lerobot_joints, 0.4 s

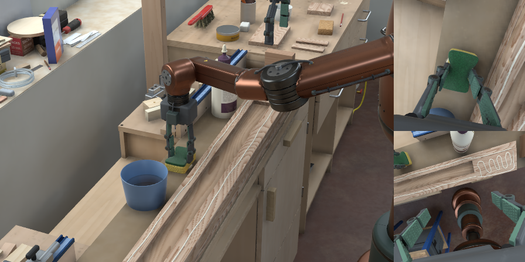R joints 99 41 -80 86 -76 88 -115, 510 -13 1258, 0 0 -100, 0 -100 0, 138. L joints 63 34 -64 57 74 -79 -58, 710 268 958, 0 -1 -100, -100 1 0, 48. Torso joints 586. Camera 1 1770 2021, 34 -79 -51, -92 -39 -2
{"right_j1.pos": 98.7, "right_j2.pos": 41.0, "right_j3.pos": -79.7, "right_j4.pos": 86.2, "right_j5.pos": -75.6, "right_j6.pos": 88.5, "right_j7.pos": -115.1, "right_grip.pos": 100, "left_j1.pos": 62.6, "left_j2.pos": 34.3, "left_j3.pos": -63.8, "left_j4.pos": 56.9, "left_j5.pos": 73.5, "left_j6.pos": -79.1, "left_j7.pos": -58.2, "left_grip.pos": 35, "t1.pos": 586.0}

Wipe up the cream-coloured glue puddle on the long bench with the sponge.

{"right_j1.pos": 98.7, "right_j2.pos": 40.9, "right_j3.pos": -79.7, "right_j4.pos": 86.0, "right_j5.pos": -75.6, "right_j6.pos": 88.5, "right_j7.pos": -115.2, "right_grip.pos": 100, "left_j1.pos": 62.6, "left_j2.pos": 33.7, "left_j3.pos": -64.0, "left_j4.pos": 56.3, "left_j5.pos": 73.4, "left_j6.pos": -78.9, "left_j7.pos": -57.9, "left_grip.pos": 34, "t1.pos": 585.8}
